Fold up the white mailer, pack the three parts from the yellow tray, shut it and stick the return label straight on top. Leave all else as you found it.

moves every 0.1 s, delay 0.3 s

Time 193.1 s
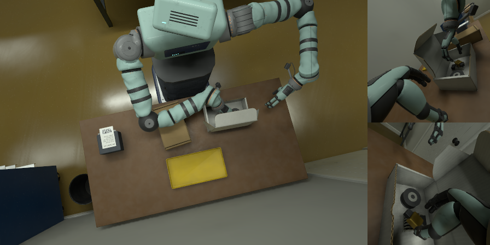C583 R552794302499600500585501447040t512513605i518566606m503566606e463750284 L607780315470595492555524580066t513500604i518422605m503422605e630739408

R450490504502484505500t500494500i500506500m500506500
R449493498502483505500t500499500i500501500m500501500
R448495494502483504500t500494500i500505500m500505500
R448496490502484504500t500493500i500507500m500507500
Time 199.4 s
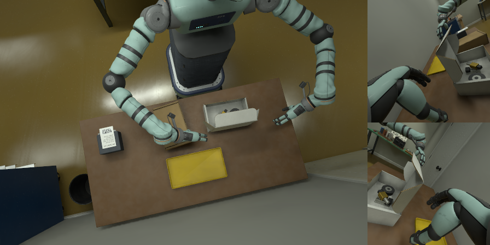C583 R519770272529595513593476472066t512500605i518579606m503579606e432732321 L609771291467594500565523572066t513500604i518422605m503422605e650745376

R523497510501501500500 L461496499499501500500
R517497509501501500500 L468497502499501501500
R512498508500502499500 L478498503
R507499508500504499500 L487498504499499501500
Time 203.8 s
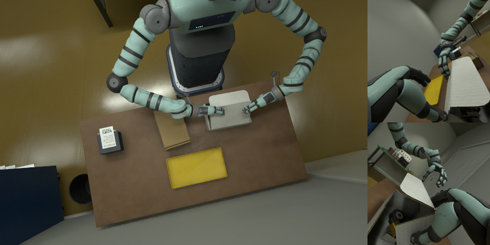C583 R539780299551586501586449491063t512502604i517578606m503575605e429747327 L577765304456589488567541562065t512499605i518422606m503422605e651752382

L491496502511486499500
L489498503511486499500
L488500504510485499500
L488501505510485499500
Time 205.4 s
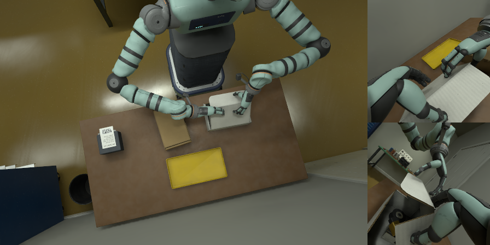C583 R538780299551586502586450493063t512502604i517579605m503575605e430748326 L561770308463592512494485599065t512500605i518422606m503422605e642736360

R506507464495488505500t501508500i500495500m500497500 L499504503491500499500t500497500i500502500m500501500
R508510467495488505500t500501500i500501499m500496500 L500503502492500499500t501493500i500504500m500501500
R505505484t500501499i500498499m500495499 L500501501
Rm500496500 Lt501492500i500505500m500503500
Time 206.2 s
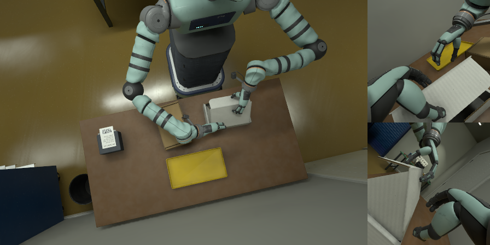C583 R540783281542591505589458515046t513511604i517571605m503569605e446751319 L560775308466594498488498599054t513493604i518428605m503426605e641741361

R511522486496490505500 L500504502492500499500
R511524497496491504500t500499500 L500504502492500498500t500494500i500503500m500505500
R512524502496492504500 L499504503492500498500
R512523504497493504500 L499505502492500498500t500493500i500503500
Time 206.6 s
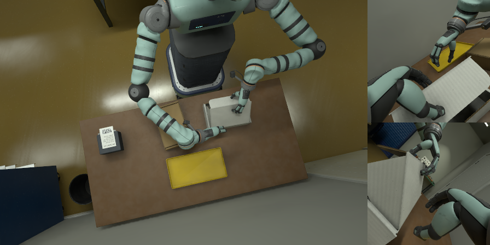C583 R542787275538592506589461524043t513512604i517568605m503567605e455751317 L560775308467594492488504599050t513491605i518430605m503427605e642743362

R510517505497495503500 L500505501492500499500i500503500
R507510505498496502500 L500506501493500499500
R503505506 L500506501494500498500
R501502506 L500506500493500498500
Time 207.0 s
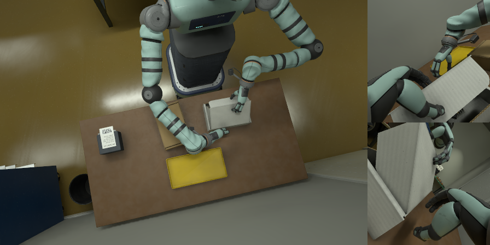C583 R547798275532595506587468537044t512511604i517568605m503567605e468754316 L560777309469593481489517598046t513490605i518432605m503430605e641747364

L500506500493500499500
L500506501494500499500t499493499i500503500m500503500
Ri501500500 L500505500495500499500
L500503500496499499500
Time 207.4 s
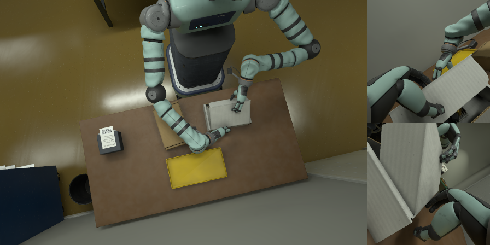C583 R549802277530595506586470541043t513511604i517567605m503567605e470755316 L560780309471591469490529595044t513489605i518434605m503432605e641753367

hold
hold
Ri502501501
L501500498501500500500
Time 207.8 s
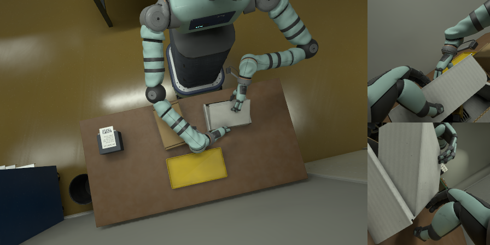C583 R549802277530595506586470541043t513511604i517567605m503567605e470755316 L560781309472589463490535593041t513487605i518435605m504433605e641756369

L501500498502500500500
L501499498502500500500
L501499497502500500500
L502499497502500500500
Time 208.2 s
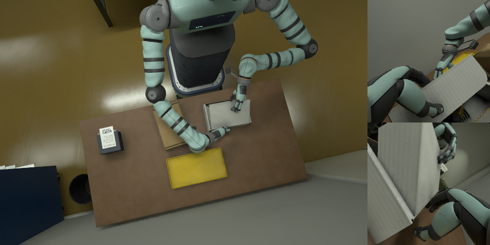C583 R549802277530595506586470541044t513511604i518568606m503567605e470755316 L560781308472589464490535593041t513488604i518435605m504433605e641756369

Ri501500499 L502499498502499500500
hold
L501500499501500500500
hold
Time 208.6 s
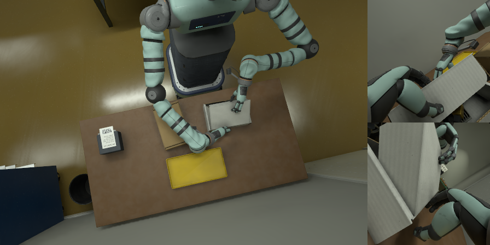C583 R549802277530595506586470541044t513511604i518568606m503567605e470755316 L560780308471590466490532594041t513488605i518435605m504433605e641754368

hold
L500504502495500499500
L500509505490500498500e499513509
L500512507489499497500e499515511
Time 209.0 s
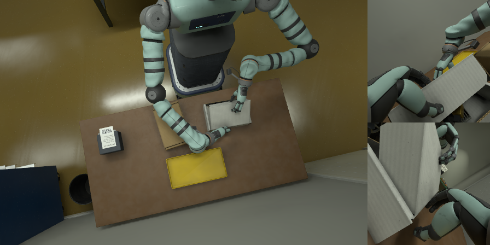C583 R549802277530595506586470541043t513511604i518567605m503567605e470755316 L560780308471590467489531594041t513488605i518435605m504433605e641754368

L500512507489499497500e498516511
Ri501501501 L500511506490500498500
L499511505491500498500
L499511504493500499500
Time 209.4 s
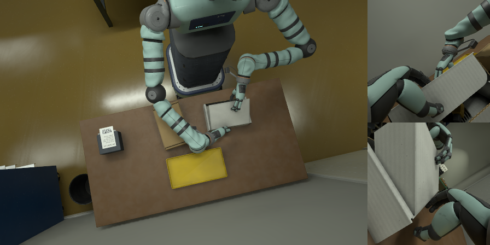C583 R549802277530595506586470541043t513511604i518567605m503567605e470755316 L560784310474584453490546588040t513487604i518435605m504433605e641760373

L500512504496500499500t500496500
R499497501500501499500 L500509503t500499500i500501500m500501500
R497494499500502498500 L500506503502499499500t501500500i500499500m500501500
R495486496500503498500 L499503504507499500500t500500499m500499500
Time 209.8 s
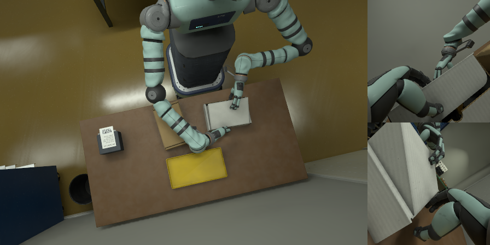C583 R549802277530595506586470541044t513511604i518568606m503567605e470755316 L560788312475580445491555583041t512487604i518435605m504433605e640765376

R492477494500504497500 L499500506513499501500t500499500i500499500
R489474494500505497500i499500499e484490497 L498500507516499502500i500499500e499493491
R487475495501505497500t500503500i499497499m500497500 L498500508516499502500t500504500i500495500m500498500e499492490
R484478497501507495500t500505500i499495500m500495500 L498501508516500502500t500509500i500490500m500493500
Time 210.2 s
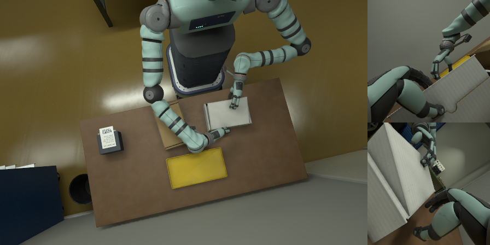C583 R548798275533594505587468537044t513511604i519568606m503567605e468755316 L560790313476583449491550586045t513489604i518433605m504430605e640766377

R482481500501510493500i500495500m500495500 L499503507515500502500m499492500
R478484502502512492500t500504500i500495500m500496500 L499503505513500502500i499495500
R475485504502512492500i500498500m500499500 L499503503511500502500m499497500
R472486506502511492500t501507499i500496499m500498499 L500504501510500502500
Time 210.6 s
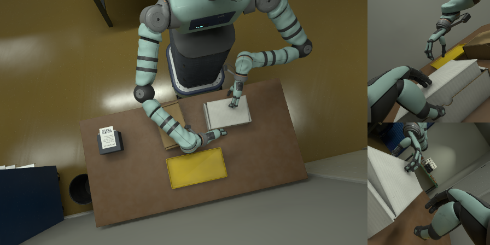C583 R542788273539592502588462528038t513514604i518565605m503564605e458752316 L559791317473592470489527595056t513494604i518427606m504424605e640764374

R469487507502511492500t500499500i500499500m500499500 L500504501508500502500
R466489509501511492500t500506499i500496499m500497499 L500504501505500501500m500501500
R467491510501510493500t500499501i500500501m500500501e465501524 L500504501503500500500m500502500
R480495507501506496500t500504500i500498500m500499500 L500503501m500503500
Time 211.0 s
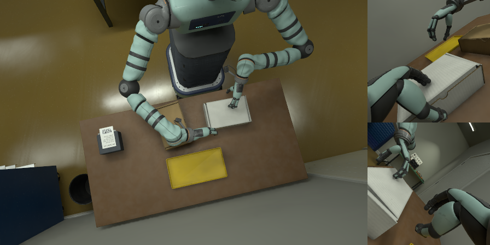C583 R530782274550587496587451511029t513519604i518560605m503561605e441754322 L559793318471594486488511599064t513498604i517424606m503419605e640761372

Rt500498501i500502501m500501501 Lm499504500
R500499500t500498500i500501500 Lm499505500
R501498500500500500500
Lm499506501
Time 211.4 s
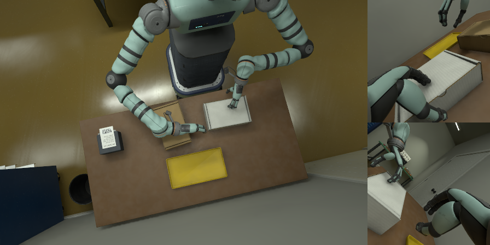C583 R519779277556583491583444500027t513520604i518559605m503560605e427754332 L559795319470595489488508599064t513498604i517424606m504419605e640761371

hold
R498499502500501499500t500501500m500499500 L500498502m499506501
R483503503501506496500t500505499i500497499m500498499 L500489502500505499500m499507501
R468506505502512492500t500502500i500498500m500498500 L500481501499511498500t500497500i500502500m500504500e509478493
R461506507502514491500t500505499i500496499m500498499 L499481500499515497500t500491500i500507500m501505500e510475495
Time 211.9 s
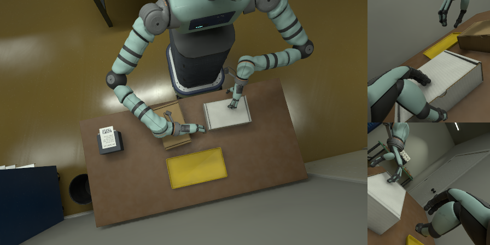C583 R520779277556583491583444499030t513518604i518560605m503561606e426754332 L559795318470595489488508599064t513498604i517424606m504420605e640761371

R458506507501514491500t501509498i500494499m500496499e480520541 L500487500499516497500t500488500i500511500m501509500e509480499
R458505507501514491500t500499500i500501500m501500500e487527544 L502491499498516497500t500488500i500511500m500512500e509482501
R458505507502514490500m500501501e491527544 L504494499498516497500t500498500i500504500m500505500
R455504507502515490500i500504501m500502501e494525545 L505495498499516497500t500495499i500502499m500502499
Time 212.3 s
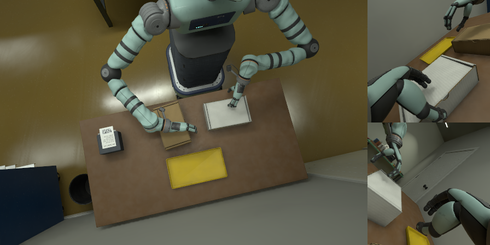C583 R508781278561577484576437486025t513521604i518558605m503559605e418758343 L559789319472596492503509600057t513495604i517426606m503426605e643754369

R453504507502515491500e499524544 L506495497499517497500t499500500i500503500m500503500
R450503507502514491500e504524542 L507495497498517497500t500497500i500505500m500504500
R450501508502513491500e509523538 L507495497498516497500t500499500i500501500m500501500
R450501508502513491500e510519534 L509496496499515497500t501491499i500505499m500502499
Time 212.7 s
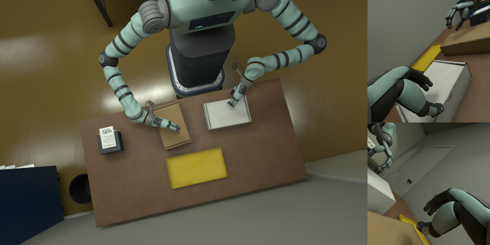C583 R486783281567567470559426467025t513521604i518559605m503559606e412771369 L560787318476597497531510595038t513486604i517435605m503435605e648744370

R449501507501513492500e511516529 L510496495499515497500t500500501i500501500m500501500
R450502507501513492500e513515524 L510497495498515497500t500495500i500505500m500503500
R450502507502513491500e516516520 L512497494498515497500t500501500i500499500m500501500
R451501507502514491500e514513516 L513497494499515496500
